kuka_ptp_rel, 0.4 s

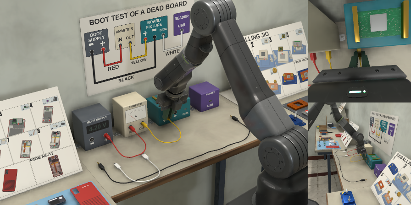R joints 0 51 83 -5 26 10, 667 -74 51, 34 -4 -94, -11 -99 0, 11. Torso joints 453. Camera -571 928 968, 70 -53 -47, -61 -79 -3

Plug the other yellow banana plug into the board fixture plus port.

PTP_REL {A1 0.03, A2 0.00, A3 -0.11, A4 0.27, A5 0.20, A6 -0.32}
GRIP(27.7)
